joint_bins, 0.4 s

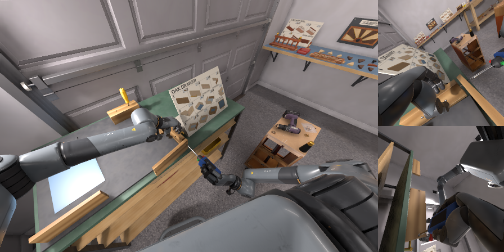R joints 3 66 -67 87 -146 -82 127, 338 -192 40, 93 36 7, -33 73 60, 36, tips 15 20 123, 26 70 125, 6 75 125, -14 67 121. L joints 65 40 -80 102 62 -36 16, 542 -89 99, 2 -9 -100, -40 91 -10, 30, tips 17 -24 123, 26 -70 125, 6 -71 124, -15 -70 121. Torso joints 721. Base. Camera 123 -26 634, 62 -22 -75, -33 -94 0

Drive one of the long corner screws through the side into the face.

129 128 128 128 128 129 128 58 128 128 128 128 128 128 128 128 128 128 128 128 128 128 128 128 128 128 128 80 128 128 128 128 128 128 128 128 129 128 128 128 128 128 128 128
